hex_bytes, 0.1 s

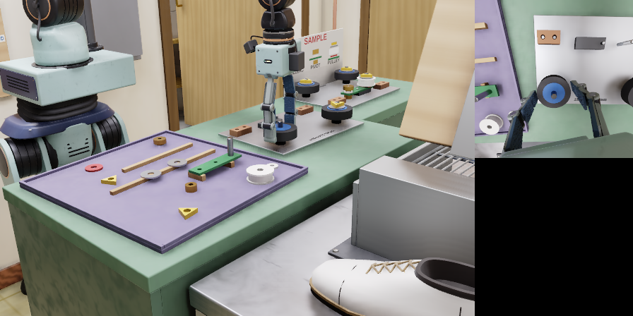R 79 372 1138, 1 100 0, 52 0 86, 82. Base. Camera 417, -1 36 93, 100 4 0

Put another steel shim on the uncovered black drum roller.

7FF801773800800800688800800800
